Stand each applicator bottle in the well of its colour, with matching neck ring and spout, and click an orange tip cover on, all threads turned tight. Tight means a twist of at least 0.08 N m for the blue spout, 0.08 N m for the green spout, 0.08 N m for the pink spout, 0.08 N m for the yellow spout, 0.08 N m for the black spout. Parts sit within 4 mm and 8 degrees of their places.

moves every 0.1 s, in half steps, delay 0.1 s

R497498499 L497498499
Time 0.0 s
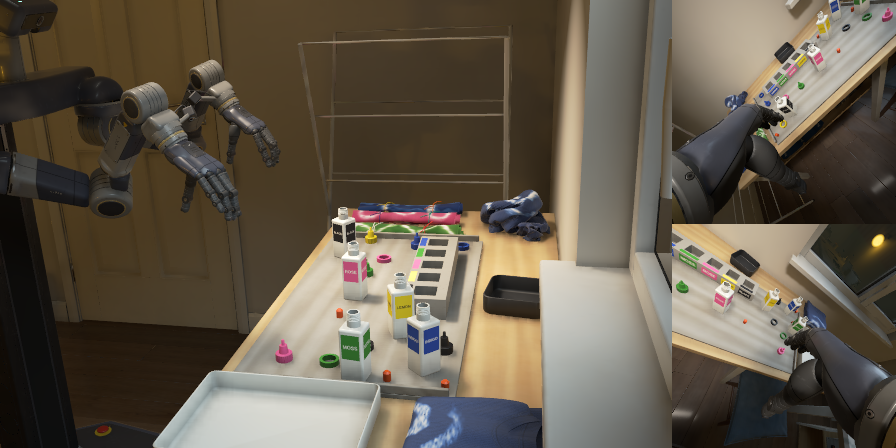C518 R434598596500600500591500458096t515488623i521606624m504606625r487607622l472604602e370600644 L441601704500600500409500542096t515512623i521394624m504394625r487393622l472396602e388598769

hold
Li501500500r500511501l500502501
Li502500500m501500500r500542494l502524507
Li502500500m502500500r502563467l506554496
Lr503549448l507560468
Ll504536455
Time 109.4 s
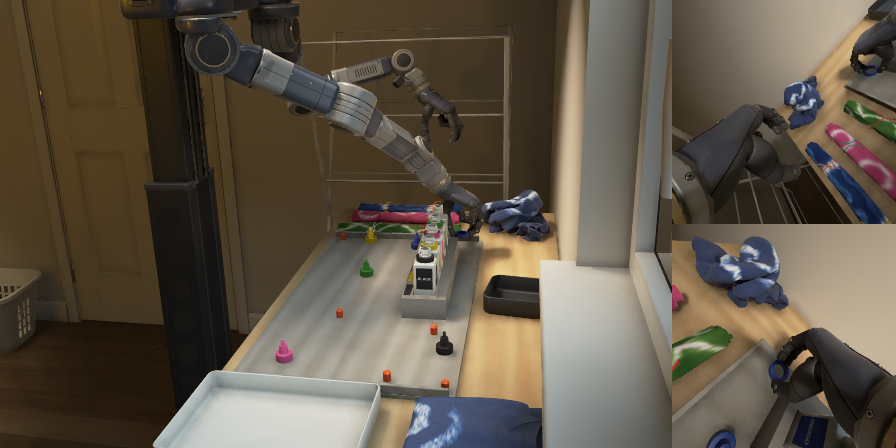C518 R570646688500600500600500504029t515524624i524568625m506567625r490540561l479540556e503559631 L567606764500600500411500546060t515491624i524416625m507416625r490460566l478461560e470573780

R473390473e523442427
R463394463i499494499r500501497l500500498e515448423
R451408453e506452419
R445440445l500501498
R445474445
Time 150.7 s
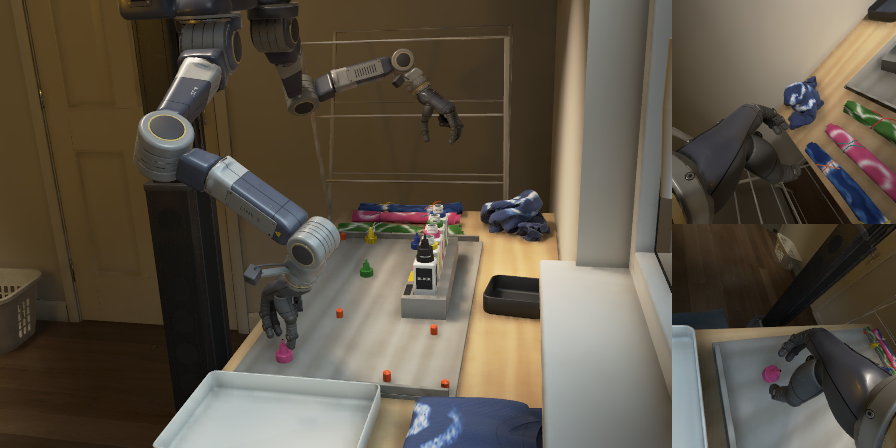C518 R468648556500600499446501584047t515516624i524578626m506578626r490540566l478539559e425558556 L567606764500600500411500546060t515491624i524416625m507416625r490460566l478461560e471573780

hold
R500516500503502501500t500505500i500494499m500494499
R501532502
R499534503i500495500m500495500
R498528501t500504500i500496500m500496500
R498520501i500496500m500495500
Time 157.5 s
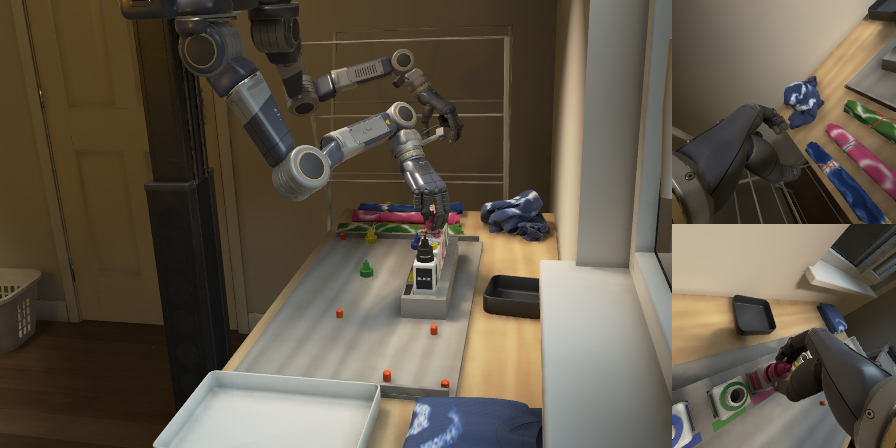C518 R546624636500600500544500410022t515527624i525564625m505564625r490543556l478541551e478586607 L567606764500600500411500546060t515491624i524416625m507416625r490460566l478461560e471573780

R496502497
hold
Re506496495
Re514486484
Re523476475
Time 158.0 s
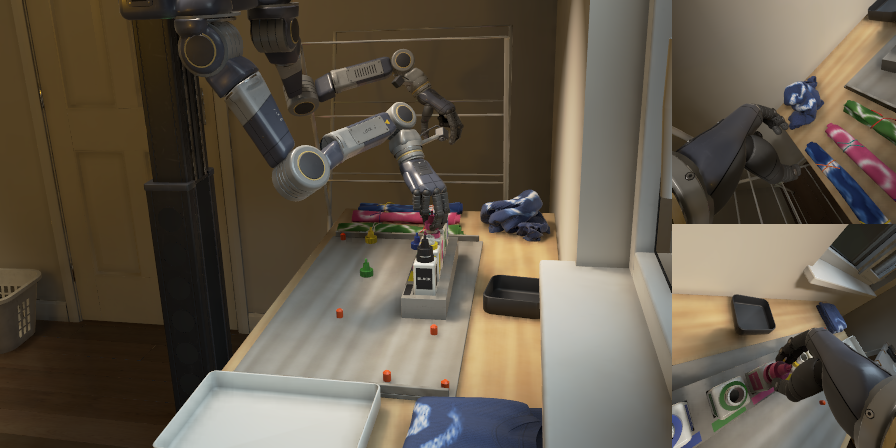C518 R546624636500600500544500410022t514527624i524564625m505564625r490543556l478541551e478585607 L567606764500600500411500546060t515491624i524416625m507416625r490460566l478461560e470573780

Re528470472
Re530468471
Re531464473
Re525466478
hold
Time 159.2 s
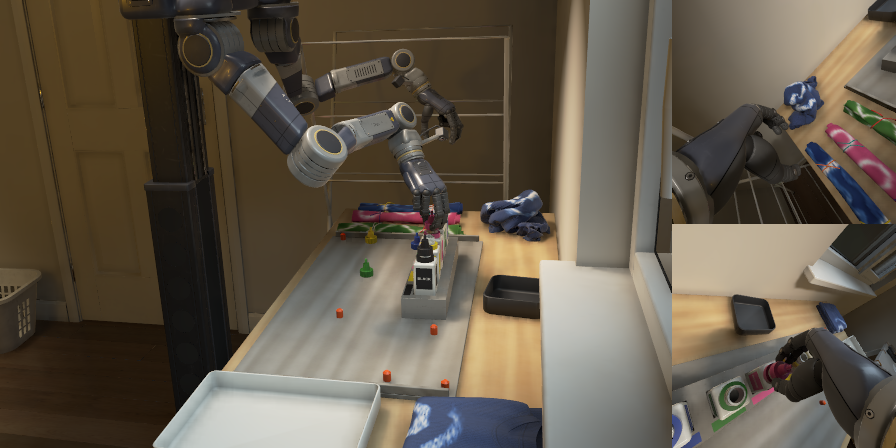C518 R546624636500600500544500410023t515527624i524564625m505564625r490543556l478541551e487575598 L567606764500600500411500546060t515491624i524416625m507416625r490460566l478461560e470573780

R496504497500492500500t500498500i500503500m500503500
R498504496500452500500t500498500i500504500m500504500e483498457
R499500498502410499500t500496500i500506500m500507500r500499501l500499501
R498496496502390499500i500505500m500506500r500500503l501498503e453476403
R496496497500386500500r500499504l501498505
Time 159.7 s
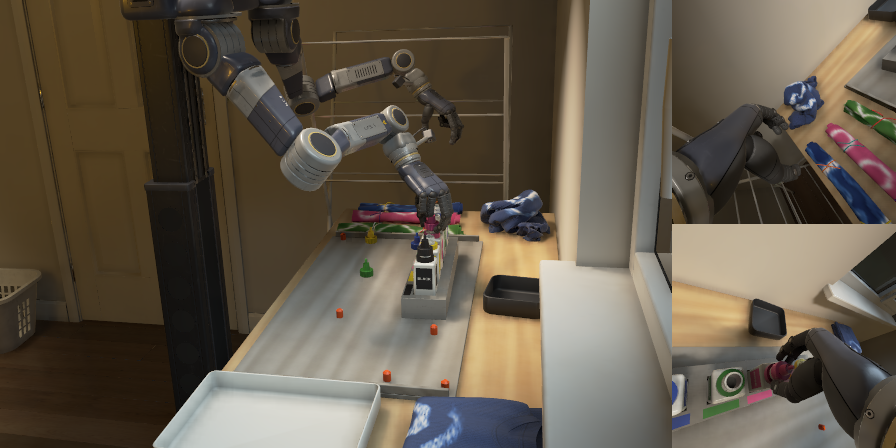C518 R546625636500600500573500431032t515522625i525569625m505569626r490543556l478541551e482575589 L567606764500600500411500546060t515491624i524416625m507416625r490460566l478461560e471573780

R497498499500388500500t501500500i499502500m501502500r500498507e462442409
R498498501502390499500
R498498501503404501500t500501500r500499505l500500502e499416437
R499500498503418501500r500500502
R499498498502428499500l500500502
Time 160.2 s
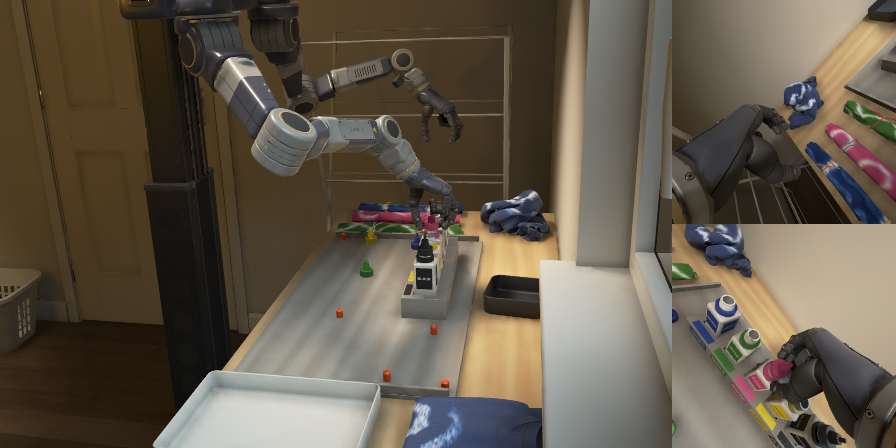C518 R546625636499600499597501526038t515521625i524573625m506573626r490540565l479539557e475559567 L567606764500600500411500546060t515491624i524416625m507416625r490460566l478461560e470573780

R502496499502440499500r500500501
R502494499502448499500l500500502
R502496499500452500500
R502498499500452500500
R498498501502448499500
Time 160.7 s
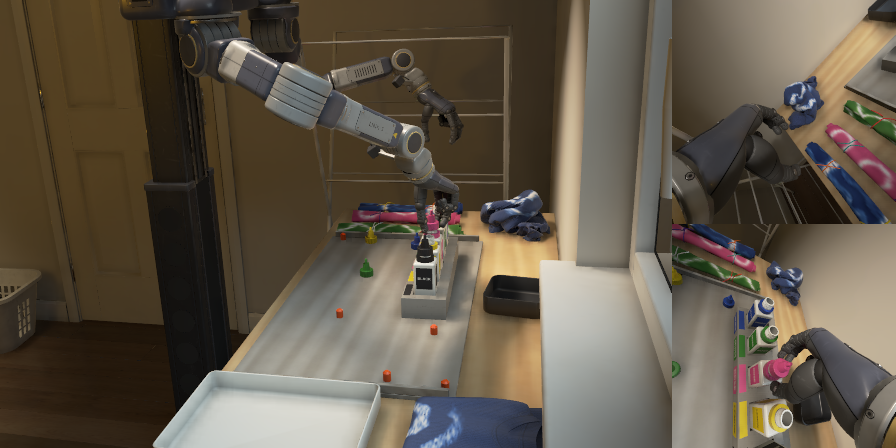C518 R546625636499600499567501574037t515521625i524573625m506573626r490540566l478539559e482541564 L567606764500600500411500546060t515491624i524416625m507416625r490460566l478461560e470573780

R496498502502436499500e495564521
R498498501500422500500e507572539
R496500500500410500500
R496500500500398500500
R498498501500390500500e582484586
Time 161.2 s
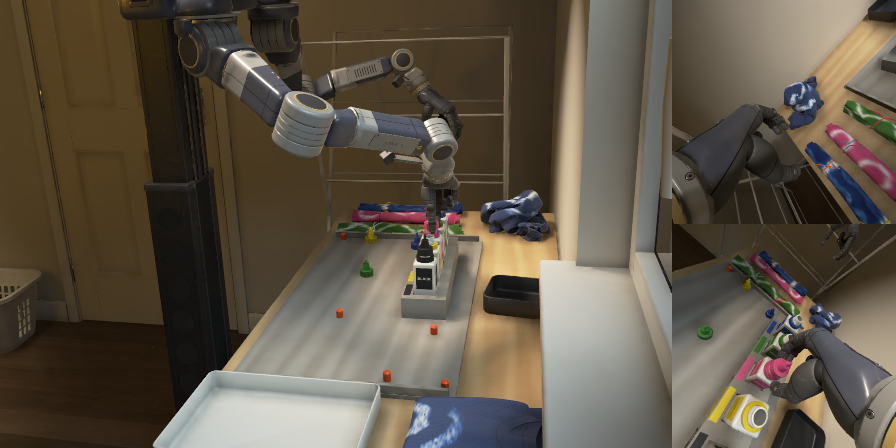C518 R546625636500600499508501600037t515521625i524573625m506573626r490540566l478539560e484554571 L567606764500600500411500546060t515491624i524416625m507416625r490460566l478461560e470573780

R498498501500386500500
R497498499500386500500
R496498500499386498500e565472619
R495498498499404498500
R498496496497448499500
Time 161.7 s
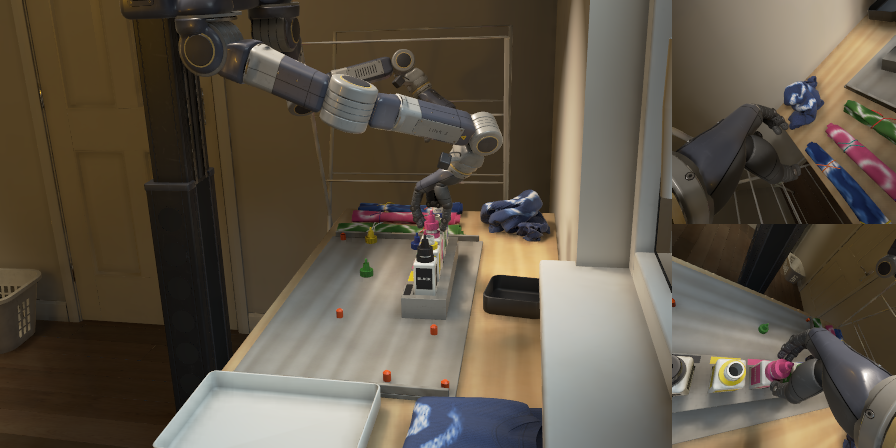C518 R546625637500600501417500556037t515521625i524573625m506573626r490540566l478539560e504549598 L567606764500600500411500546060t515491625i524416625m507416625r490460566l478461560e470573780

hold
hold
hold
R497498499500500500500
Rt500503500i500497500m500497500
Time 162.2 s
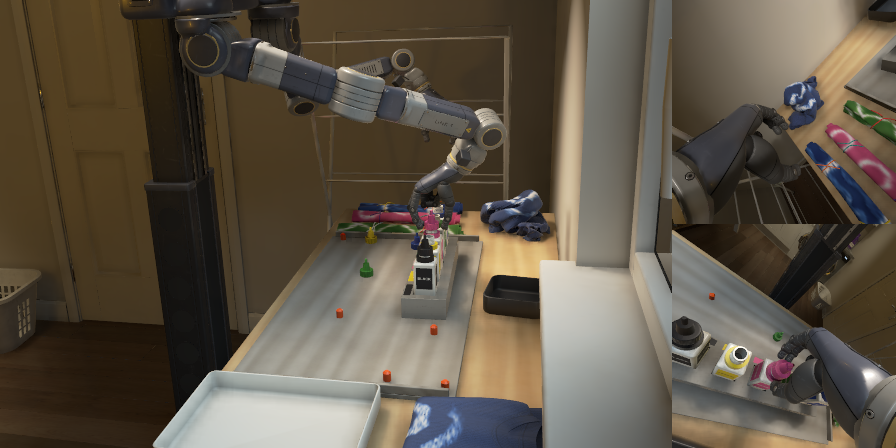C518 R546624636500600500407500536037t515521625i524573625m506573626r490540566l478539560e507548605 L567606764500600500411500546060t515491624i524416625m507416625r490460566l478461560e470573780

Rt500506500i500495500m500494500
R496498500i500495500
Rt500505500i500495500m500494500
R495498498500502500500t500505500i500495500m500494500
Rt500503499i500498499m500498499
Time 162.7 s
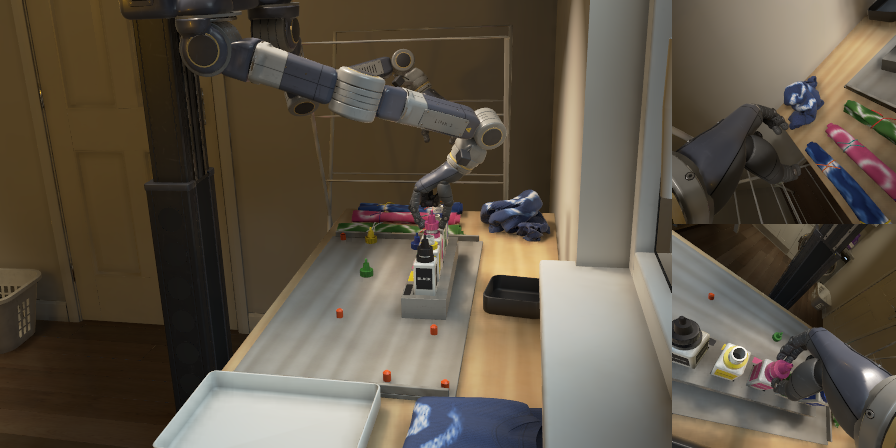C518 R546624637500600500407500536027t515526625i524568626m506567626r490540566l478539560e507548605 L567606764500600500411500546060t515491624i524416625m507416625r490460566l478461560e470573780

Rt501515496i499494498m500494497r500500498l501500498
Rt503526491i498489497m499489495r500500497
R497498499502502499500t503530489i498486496m499486494r500500497l501500497
R496498497502512499500r500500497
R496498497500526500500i498484495m500485494r500500497l501500497
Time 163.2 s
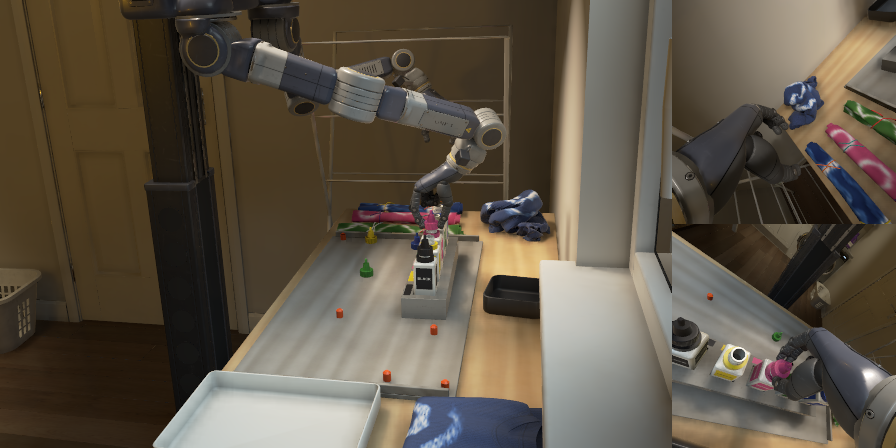C518 R546624637500600500407500537022t515529624i524567625m506566625r490540564l479539557e506548605 L567606764500600500411500546060t515491624i524416625m507416625r490460566l478461560e470573780

R496498497500556500500r500500497
R496500497499588498500r500500497l500500498e460514408
R495500496500604500500t504529489i498485495r500500497l500500498
R495498496500608500500e428522400
R499498498502608499500r500501498l500501498
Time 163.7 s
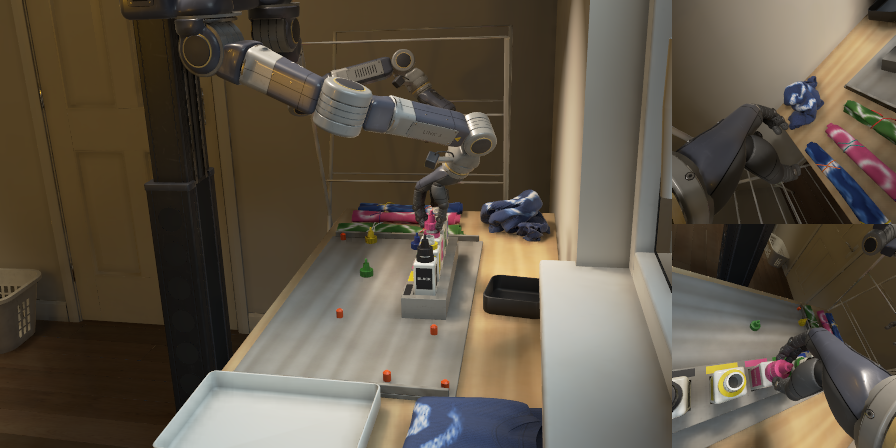C518 R546624636500600499446501584022t515529624i524566625m507566625r490540559l479539554e498552586 L567606764500600500411500546060t515491624i524416625m507416625r490460566l478461560e470573780

R499498498501606497500e422514423
R497498499499596498500
R497498499500584500500r499501499l500501499e454490454
R497500499502578499500
R496500497500572500500e475490477
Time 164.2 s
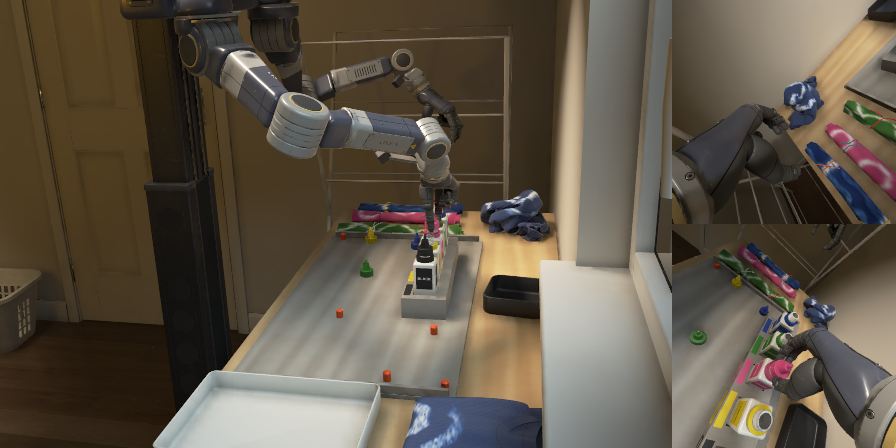C518 R546624636500600499535501594022t515529624i525565625m507565625r490541557l479540551e480554567 L567606764500600500411500546060t515491625i524416625m507416625r490460566l478461560e470573780

R496500500500566500500r500502499l500501500e470524493
R496500500500566500500e464550505
R497498499500568500500
R499498498500574500500
R499500498499584498500
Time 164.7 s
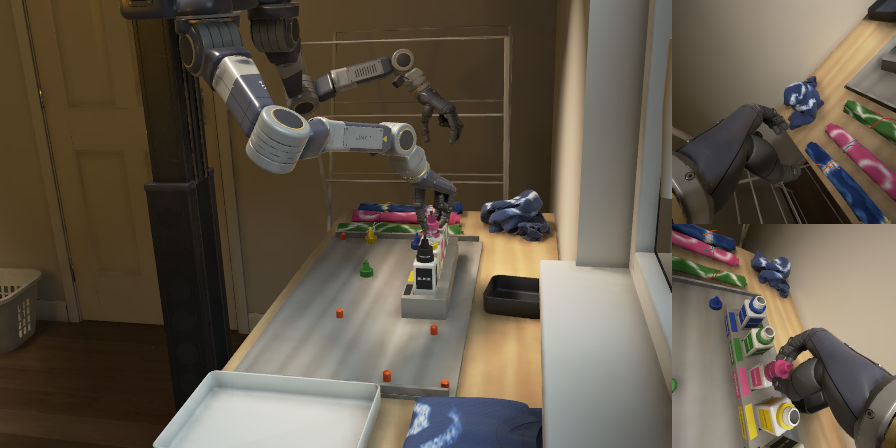C518 R546625636499600500581501559022t515529624i525565625m507565625r490543556l478542551e471561566 L567606764500600500411500546060t515491624i524416625m507416625r490460566l478461560e470573780

R499500498497596499500
R499500498498604501500e512568581
R498500496498606501500
R498500496497608499500e550530589
R497502499498608501500
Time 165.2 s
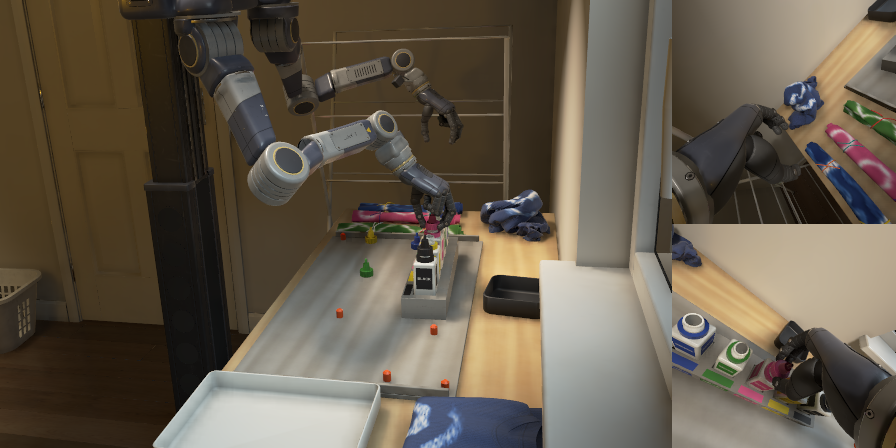C518 R546624636500600501594501467022t515529624i525565625m507565625r490543556l478542551e470580584 L567606764500600500411500546060t515491624i524416625m507416625r490460566l478461560e470573780

R496502500498608501500t505529488e564500591
R494500501498584501500
R496498500498540501500
hold
hold
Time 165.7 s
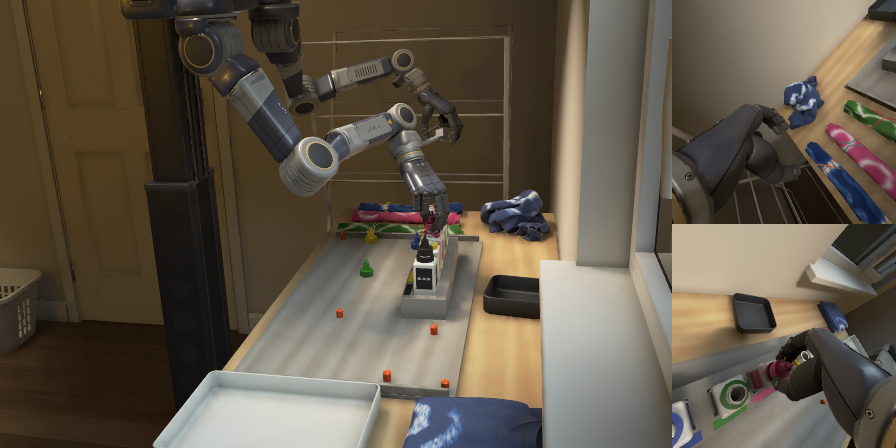C518 R546625637500600500543500410022t515529624i525566625m507566625r490543556l478542551e482581602 L567606765500600500411500546060t515491625i524416625m507416625r490460566l478461560e470573780

hold
hold
hold
Rt502515496i498492498m499492497
Rt499500500i500499500m500499500
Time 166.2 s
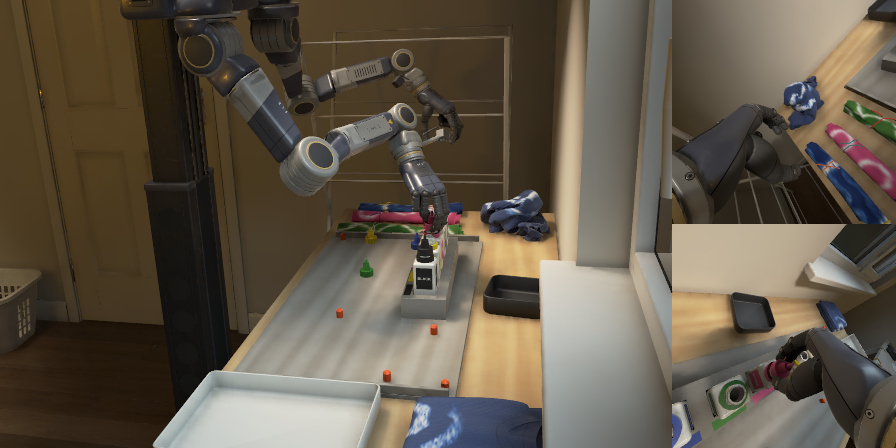C518 R546625636500600500543500410022t516529624i525566625m507566625r490543556l478542551e482581602 L567606764500600500411500546060t515491624i524416625m507416625r490460566l478461560e470573780

Rt500499500i500501500m500501500
R498498496500492500500t500498500i500503500m500503500
R498498496500454500500t500498500i500504500m500504500
R499500498500412500500t500494500i500506500m500506500r500499502l500499501e453504430
R496500497502394499500t500495500i500504500r500500504l500500503e444496412
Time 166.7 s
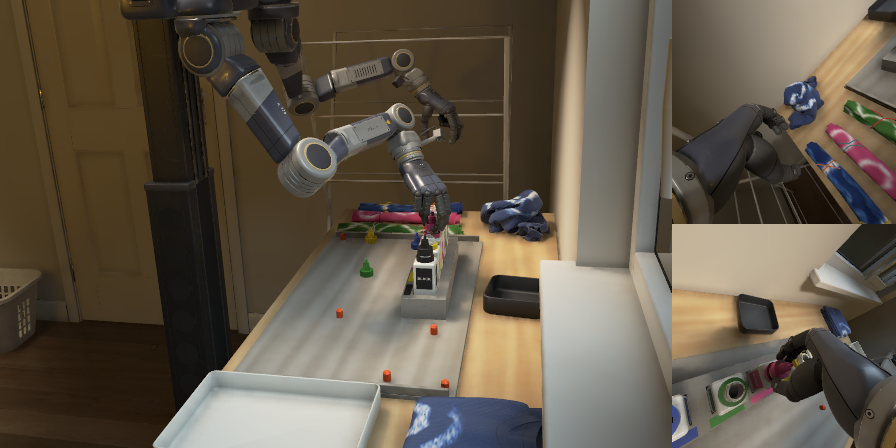C518 R546625636499600500556500417029t515525624i525569625m506569626r490543556l478542551e480582599 L567606764500600500411500546060t515491624i524416625m507416625r490460566l478461560e470573780

R496498497502392499500t500497500i499502500r500499503l500499503
R497498499502392499500r500498506l501498506e455468413
R500498500502392499500r500498505
R499498498500400500500r500499505l500500503e494430422
R497500499500408500500m500499500r500500502l500500502
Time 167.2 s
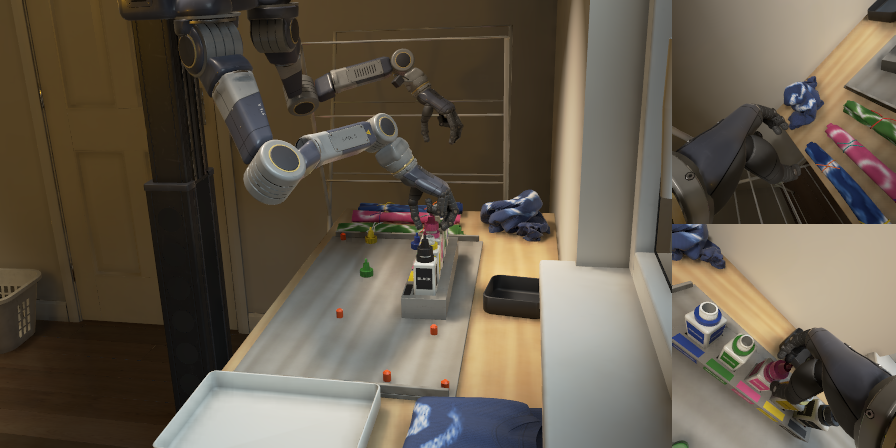C518 R546625636499600500600501504038t515521624i524573625m507573626r490540563l479539557e467575576 L567606764500600500411500546060t515491624i524416625m507416625r490460566l478461560e471573780

R499498498502416499500r500500502
R501498497503426501500r500500501
R501496497503432501500
R501496497502434499500
R502496499502434499500
